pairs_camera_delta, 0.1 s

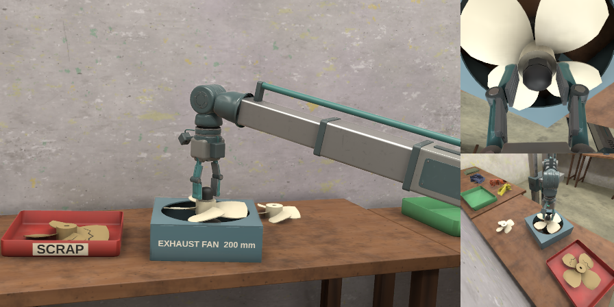R -59 94 1724, -3 98 17, 73 -9 68, 46. Base. Camera 524, 4 -98 -17

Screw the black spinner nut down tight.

position x=+0 y=+0 z=+0 rotation rx=+0.1 ry=-2.1 rz=-0.4 | base forward=+0 left=+0 turn_left=+0.0
